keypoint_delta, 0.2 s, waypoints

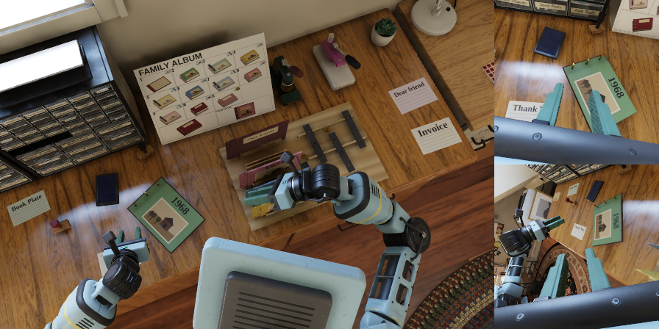R 8 1134 294, -88 48 -7, 31 66 69, 26. L -337 1258 222, -15 72 68, 98 0 21, 36. Base. Camera 1435, 0 95 32, 100 0 0

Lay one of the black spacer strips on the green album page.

R587508547509500472490485488 L499500500502501499502501500 B500500500
